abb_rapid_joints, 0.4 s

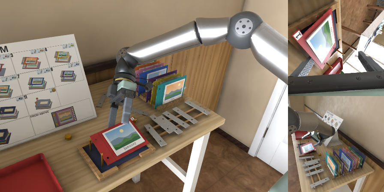R joints -8 61 31 65 24 79 -55, 524 384 81, -58 55 -60, -70 3 71, 110. Torso joints 450. Camera 51 685 536, 65 -54 -53, -61 -79 6
MoveAbsJ [-7.6,61.0,30.7,64.5,23.7,78.9,-54.6], vmax, fine, tool0;
g_MoveTo 110.0;
Set_torso [449.6];

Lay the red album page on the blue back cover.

MoveAbsJ [-9.3,62.4,29.4,60.7,21.8,79.6,-54.3], vmax, fine, tool0;
